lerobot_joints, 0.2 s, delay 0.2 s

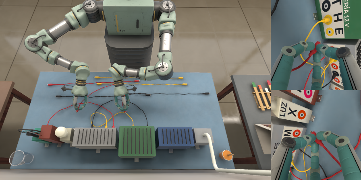R joints 80 58 -109 126 42 -91 -50, 539 -319 83, 75 -20 -63, -61 16 -78, 7, tips 0 -9 145, 12 3 147, -12 4 146. L joints 79 1 -107 102 77 -129 -5, 542 -29 83, 77 20 -61, 55 29 78, 7, tips 0 9 145, 12 -4 146, -12 -4 146. Torso joints 379. Base. Camera 861 31 1007, -44 1 -90, 0 100 1
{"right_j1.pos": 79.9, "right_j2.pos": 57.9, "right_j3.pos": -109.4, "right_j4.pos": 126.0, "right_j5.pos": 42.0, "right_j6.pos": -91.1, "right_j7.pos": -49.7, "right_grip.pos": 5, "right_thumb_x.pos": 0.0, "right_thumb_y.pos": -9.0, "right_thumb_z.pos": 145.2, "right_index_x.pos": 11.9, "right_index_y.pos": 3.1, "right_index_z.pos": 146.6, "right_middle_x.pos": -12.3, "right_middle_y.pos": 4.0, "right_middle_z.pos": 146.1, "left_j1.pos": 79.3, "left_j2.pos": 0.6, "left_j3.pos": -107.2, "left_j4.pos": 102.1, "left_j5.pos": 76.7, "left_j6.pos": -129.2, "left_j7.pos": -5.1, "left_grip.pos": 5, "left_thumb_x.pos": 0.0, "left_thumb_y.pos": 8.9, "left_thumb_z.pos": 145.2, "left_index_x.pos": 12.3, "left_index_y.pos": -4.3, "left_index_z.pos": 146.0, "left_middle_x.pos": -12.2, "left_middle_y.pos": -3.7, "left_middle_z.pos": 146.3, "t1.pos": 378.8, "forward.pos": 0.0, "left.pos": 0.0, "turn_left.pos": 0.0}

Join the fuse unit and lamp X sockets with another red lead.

{"right_j1.pos": 82.4, "right_j2.pos": 63.1, "right_j3.pos": -112.1, "right_j4.pos": 115.7, "right_j5.pos": 30.8, "right_j6.pos": -60.7, "right_j7.pos": -71.5, "right_grip.pos": 0, "right_thumb_x.pos": 0.0, "right_thumb_y.pos": -3.5, "right_thumb_z.pos": 142.4, "right_index_x.pos": -2.0, "right_index_y.pos": -0.9, "right_index_z.pos": 139.6, "right_middle_x.pos": -0.3, "right_middle_y.pos": 0.1, "right_middle_z.pos": 140.4, "left_j1.pos": 77.0, "left_j2.pos": -6.6, "left_j3.pos": -106.5, "left_j4.pos": 87.5, "left_j5.pos": 52.1, "left_j6.pos": -97.1, "left_j7.pos": -32.0, "left_grip.pos": 0, "left_thumb_x.pos": 0.0, "left_thumb_y.pos": 3.4, "left_thumb_z.pos": 142.4, "left_index_x.pos": 0.3, "left_index_y.pos": -0.3, "left_index_z.pos": 140.0, "left_middle_x.pos": 0.8, "left_middle_y.pos": 0.9, "left_middle_z.pos": 139.6, "t1.pos": 378.8, "forward.pos": 0.1, "left.pos": 0.0, "turn_left.pos": 0.0}
